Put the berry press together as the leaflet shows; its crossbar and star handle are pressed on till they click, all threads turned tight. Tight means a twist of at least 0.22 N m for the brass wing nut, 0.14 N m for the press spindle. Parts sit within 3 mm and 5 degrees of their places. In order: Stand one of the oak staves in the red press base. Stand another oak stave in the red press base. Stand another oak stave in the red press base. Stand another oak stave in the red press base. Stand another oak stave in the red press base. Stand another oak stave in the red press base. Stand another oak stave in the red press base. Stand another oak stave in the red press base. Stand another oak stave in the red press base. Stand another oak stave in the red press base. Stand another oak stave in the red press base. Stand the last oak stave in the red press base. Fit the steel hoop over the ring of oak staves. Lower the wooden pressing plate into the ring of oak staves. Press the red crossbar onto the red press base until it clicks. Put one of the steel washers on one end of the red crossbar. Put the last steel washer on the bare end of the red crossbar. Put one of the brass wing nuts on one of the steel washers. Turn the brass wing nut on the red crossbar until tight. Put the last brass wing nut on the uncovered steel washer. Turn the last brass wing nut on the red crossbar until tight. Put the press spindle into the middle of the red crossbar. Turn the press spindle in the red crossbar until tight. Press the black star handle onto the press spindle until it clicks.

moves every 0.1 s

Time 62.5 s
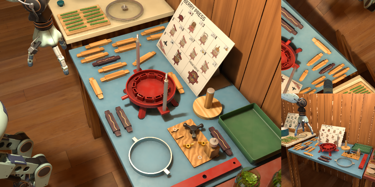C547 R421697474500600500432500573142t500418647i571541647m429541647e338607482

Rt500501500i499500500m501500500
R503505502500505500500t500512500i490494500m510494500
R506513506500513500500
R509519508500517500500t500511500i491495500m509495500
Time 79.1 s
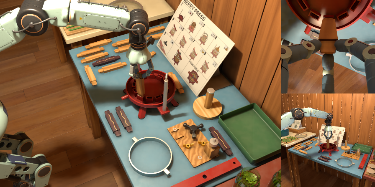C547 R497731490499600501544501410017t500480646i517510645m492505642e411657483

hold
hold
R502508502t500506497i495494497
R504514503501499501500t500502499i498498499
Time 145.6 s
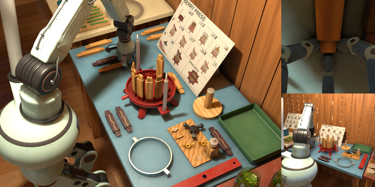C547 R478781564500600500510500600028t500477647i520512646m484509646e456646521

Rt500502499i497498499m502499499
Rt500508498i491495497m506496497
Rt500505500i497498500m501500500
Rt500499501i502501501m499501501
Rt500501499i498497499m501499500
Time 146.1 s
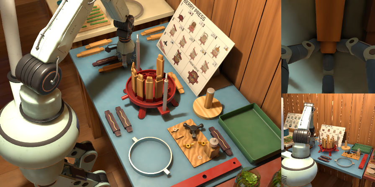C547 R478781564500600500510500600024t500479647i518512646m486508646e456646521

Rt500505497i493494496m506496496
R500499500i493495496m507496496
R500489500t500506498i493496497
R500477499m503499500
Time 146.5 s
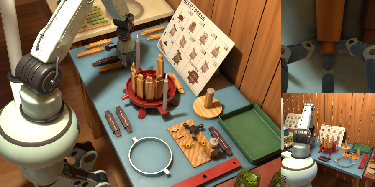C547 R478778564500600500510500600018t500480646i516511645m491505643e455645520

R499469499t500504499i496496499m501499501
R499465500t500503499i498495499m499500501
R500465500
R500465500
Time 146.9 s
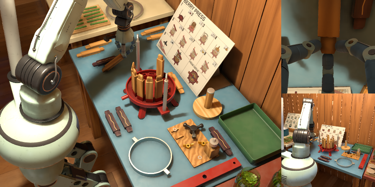C547 R478765564500600500510500600018t500480646i516511646m490505644e451635513

R500468500m501500499
R500472500500500500500i497495498
R500476500t500504498m502499499
R500477500t500505499i496494498
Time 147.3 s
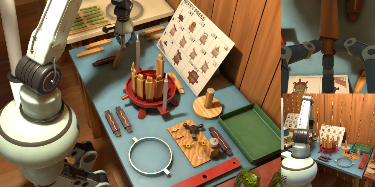C547 R478751564500600500510500600014t500482645i515508645m491505643e448629508

R500478500t500503499i497498499m501500500
R500480500t500502500i497500499m501500500
R500488500t500499502i502503503m493504504
Rt500499501i500501501m497501502
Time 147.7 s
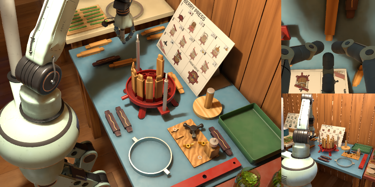C547 R478744564500600500510500600013t500484646i513508645m490506645e445626504

Rt500503499i496498499m502499499
Rt500499501i501500501m497502501
Rt500499501
hold
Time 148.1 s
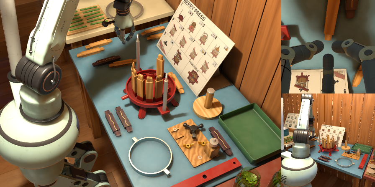C547 R478744564500600500510500600016t500483646i514508646m487508646e445626504

hold
R509517504500503500500t500490500i509505500m491505500
R519535507500506500500t500489500i510506500m490506500
R525545509500507500500m491505500
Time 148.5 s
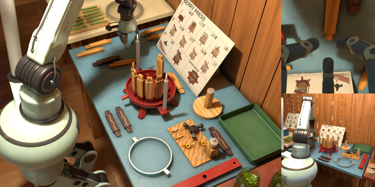C547 R483754566500600500515500599034t500475646i521512646m479512646e449631509

R525547509500507500500
R522544508500506499500
R518538507501505499500
R510522504501503499500
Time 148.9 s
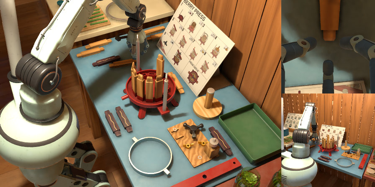C547 R491770569500600500523501597040t500472646i524514647m476514647e458645518

hold
hold
hold
R500512500
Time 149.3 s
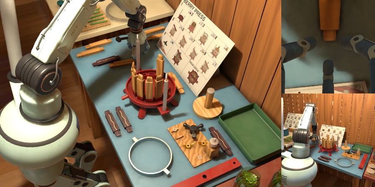C547 R492773569500600500524500597040t500472646i524514647m476514647e459646518

R500523500
R501523501
R500516500
R500508499
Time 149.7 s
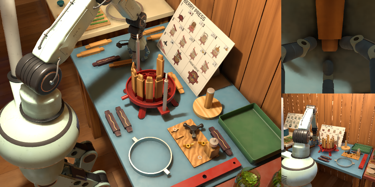C547 R492781569500600500524500597040t500472646i524514647m476514647e461652521

R500502500
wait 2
Rt500506500i495497500m505497500
Rt500502500i498499500m502499500
Rt500504499i494497498m506496498
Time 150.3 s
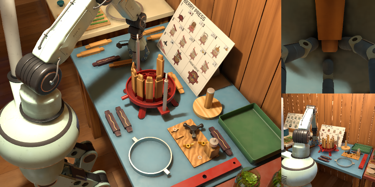C547 R492781569500600500524500597036t500475646i523513647m478513647e461652521

Rt500507497i490494496m510494496
hold
Rt500502501i499499501m501500501
Rt500496502i505502502m499501503
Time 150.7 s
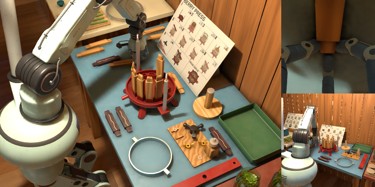C547 R492781569500600500524500597022t500479645i517511645m486508644e461652521

Rt500498501i502500501m496503503
Rt500502499i496497498m502499499
Rt500508497i490494496m508495496
hold
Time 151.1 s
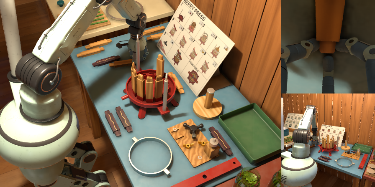C547 R492781569500600500524500597022t500478646i517510645m486508645e461652521

hold
R500498500t500506498i495494497
R500489500
R500477500i495493497
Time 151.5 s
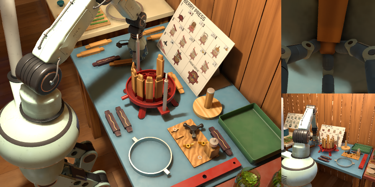C547 R492781569500600500524500597018t500479646i515511645m490506643e461651521

R500469500t500505498i496494498m500500501
R500465500t500503499i498494499m499501501
R500464500
R499466499
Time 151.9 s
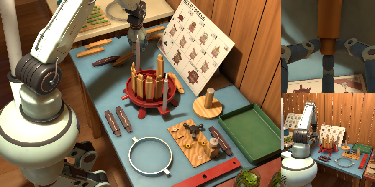C547 R492765570501600500524500597019t500479646i516510646m489506644e457642516

R500468500
R500471500
R500475500
R500478500t500505498i495494497m502499499
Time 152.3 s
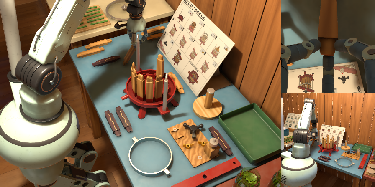C547 R492753569501600500524500597019t500479646i517510646m489506644e454635511

R500479500
R500481500t500505499i494498498m503498499
R500488500t500503499i495500499m503498499
Rt500496502i503504503m496502503
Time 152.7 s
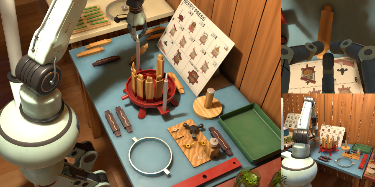C547 R492744569501600500524500597009t500485644i511505643m491505643e452632509

Rt500499501i500501501m499500501
Rt500497502i504502502m496502502
Rt500503499i497498499m502499499
Rt500500501i503502502m496503502
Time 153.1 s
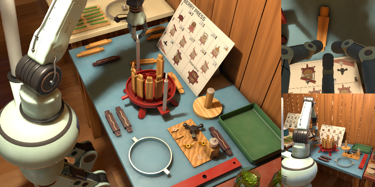C547 R492744569500600500524500597013t500483646i512507645m489506645e452632509

hold
R506505500500501500500t500488502i513507502m486508502
R518517500500502500500t500489501
R529527501500503500500t500491500i509505500
